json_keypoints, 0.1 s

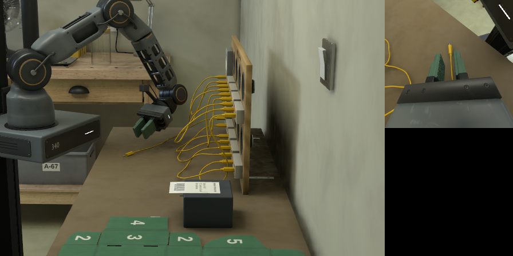R 324 199 65, -15 -87 -48, -99 17 1, 23. Base. Camera 1282 -1488 568, -41 88 -25, 91 42 1
{"arm": {"points": [342.9, 303.0, 121.7, 345.6, 195.5, 64.3, 303.2, 202.7, 64.8]}, "base": [0.0, 0.0, 0.000]}

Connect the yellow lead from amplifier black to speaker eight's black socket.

{"arm": {"points": [338.8, 277.9, 108.6, 341.4, 170.4, 51.2, 299.1, 177.7, 51.7]}}
